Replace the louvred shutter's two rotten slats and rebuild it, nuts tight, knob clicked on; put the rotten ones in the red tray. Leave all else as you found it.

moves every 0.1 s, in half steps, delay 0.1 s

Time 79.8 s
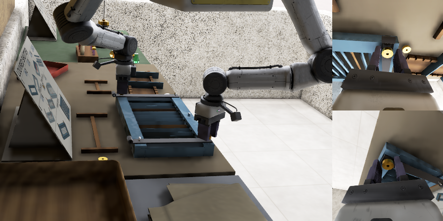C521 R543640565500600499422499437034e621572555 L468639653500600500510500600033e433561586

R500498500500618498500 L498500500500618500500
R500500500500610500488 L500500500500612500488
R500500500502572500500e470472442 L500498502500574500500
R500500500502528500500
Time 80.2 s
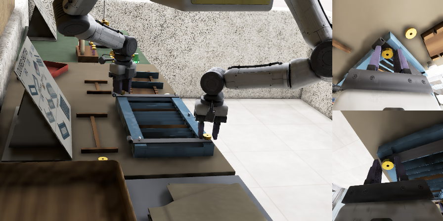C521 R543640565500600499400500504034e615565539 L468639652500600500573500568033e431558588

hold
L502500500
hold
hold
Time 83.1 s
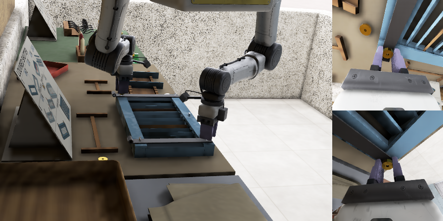C521 R543640565501600500533500595025e590584632 L468639652500600500544500410025e461582572

R496498499500380502500 L500500500500382500500e549508497
R498500500500388502510 L500500500500388500510
R498500500500428500509 L500500500500428500509
L500500500500470500500
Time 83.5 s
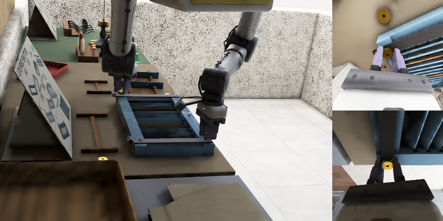C521 R543640565500600500446500584025e568579642 L468639652500600500598500479026e473584572

hold
R498498498500508500500 L502500500500508500500
R498498498500548502500 L502500500502548500500
R498500498500590502500 L500500500502592500500e454498498
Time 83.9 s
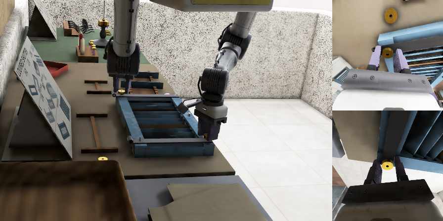C521 R543640565501600500443500582034e567579642 L468639652500600500598500483034e474584572

R502500498500614500500 L500500500500614500500
R500500500500620500500 L498500500500618500500
R500500502500620500500 L500500502500620500500
R500500500500620500500 L500500500500620500500e446486508
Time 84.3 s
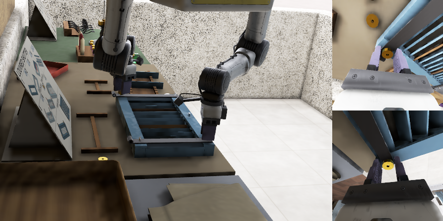C521 R543639565501600500522500598034e589584632 L468639653500600500554501416034e462582572

R500500500500618500500 L500500500500618500500
R498500500502618500500 L498500500498618500500
R500500500502618500500 L500500500498618500500
R500500500502618500500 L500500500500618500500
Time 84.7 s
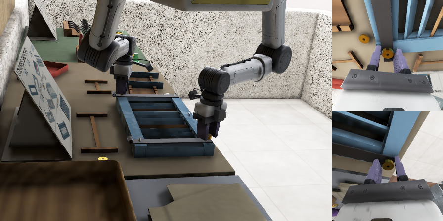C521 R543639565501600500582500557034e601585623 L468639652500600500483500402034e454580573

R500500500500618502500 L500500500500620498500e455478514
R500500500500618502500 L500500500500618500500
R500500500500618500500 L498498502500618500500
R500500500500618498500 L502500500500618500500
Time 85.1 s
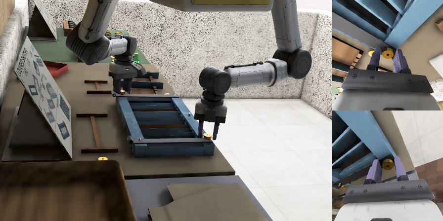C521 R543639565500600499597500476034e613584608 L468639653500600500415500448034e445576576

R498500498500618500500 L500500500500620500500
R498500500502618500500 L500500500500618500500
R500500500502618500500 L500500500498618500500e472470521
R500500500500620500500 L500500500500620500500
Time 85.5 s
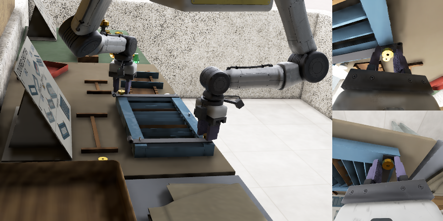C521 R543640565500600500537500407034e621581586 L468639653500600501408500539034e438569580

R500500500500618500500 L498500500500620500500
R500500500500618500500 L500500500500618500500
R500500498502618500500 L500498500500618500500
R500498500502618498500e490466399 L500500500500618500500
